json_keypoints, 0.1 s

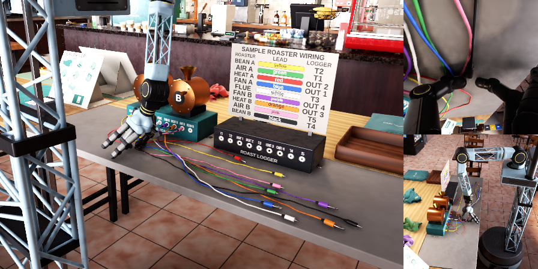R 449 221 9, -7 42 -91, -100 3 9, 17, tips 0 -21 157, 30 124 157, 0 19 160, -30 123 158. Base. Camera -430 -820 586, 73 58 -36, 62 -78 3
{"arm": {"points": [457.2, 171.6, 117.7, 467.3, 221.0, 7.3, 430.9, 221.9, 10.4], "thumb": [0.0, -20.7, 157.4], "index": [30.3, 124.5, 156.9], "middle": [0.0, 19.2, 159.9], "ring": [-30.3, 123.5, 158.2]}, "base": [0.0, 0.0, 0.000]}

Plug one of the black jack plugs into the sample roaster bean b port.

{"arm": {"points": [459.9, 148.2, 117.6, 470.4, 197.5, 7.1, 433.6, 198.5, 10.2], "thumb": [0.0, -20.8, 157.5], "index": [30.3, 124.4, 157.2], "middle": [0.0, 19.0, 159.9], "ring": [-30.3, 125.1, 157.3]}, "base": [-0.1, 0.0, 0.000]}
